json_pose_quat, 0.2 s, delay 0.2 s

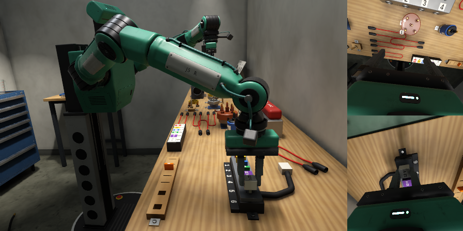R 668 -636 73, 0 1 -100, -100 -1 0, 27. L 589 19 297, 0 0 -100, 0 -100 0, 110. Base. Camera 581 -1149 377, -16 95 -26, 99 15 -7
{"right": {"position": [0.668, -0.636, 0.073], "rotation": [0.002, -0.710, 0.704, 0.002], "gripper": 0.027}, "left": {"position": [0.589, 0.019, 0.297], "rotation": [0.001, -1.000, 0.000, 0.001], "gripper": 0.110}, "base": [0.000, 0.000, 0.000]}

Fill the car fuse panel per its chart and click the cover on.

{"right": {"position": [0.669, -0.636, 0.072], "rotation": [0.001, -0.710, 0.704, 0.003], "gripper": 0.000}, "left": {"position": [0.589, 0.019, 0.296], "rotation": [0.001, -1.000, 0.000, 0.002]}}
